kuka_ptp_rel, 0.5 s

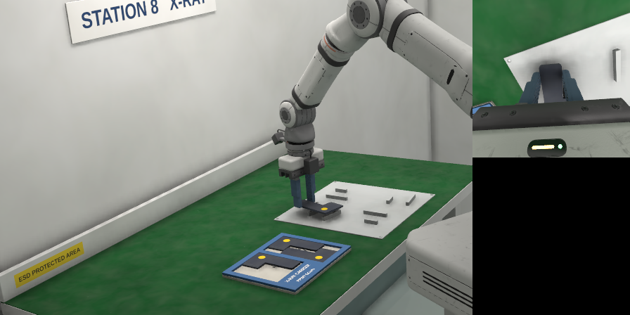R joints -8 56 81 0 43 -5, 688 89 33, 0 0 -100, 23 -97 0, 34. Torso joints 543. Base. Camera -812 944 679, 87 -40 -29, -44 -89 -10

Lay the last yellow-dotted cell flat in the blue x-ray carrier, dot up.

PTP_REL {A1 -8.95, A2 -6.79, A3 11.84, A4 -0.01, A5 -5.85, A6 4.82}
GRIP(29.5)
